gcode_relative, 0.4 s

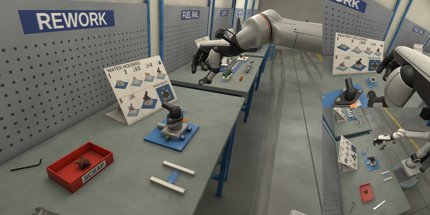R 604 -169 1160, 42 2 -91, 66 -70 28, 37, tips 21 26 166, 21 107 167, 9 61 106, -14 57 94, -30 55 85. Base. Camera 349 588 1396, 44 -79 -43, -88 -48 0

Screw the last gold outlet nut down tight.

M2
